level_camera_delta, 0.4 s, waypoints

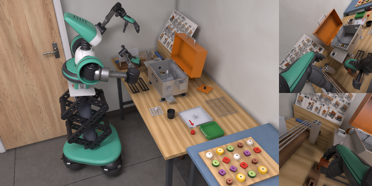R -80 1159 2025, -6 97 25, 97 -1 25, 23, tips 15 27 124, 24 64 126, 6 65 125, -10 40 61, -21 40 55. L -103 862 2082, -1 100 0, -99 -1 14, 96, tips 15 12 123, 21 -106 124, 4 -106 125, -13 -107 122, -28 -104 102. Base. Camera 1265, -2 58 81, 100 4 0

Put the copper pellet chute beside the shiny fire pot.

R500495500500500500486t503522492i498488496m500490496r500501496l500501497 L500500499500499499500
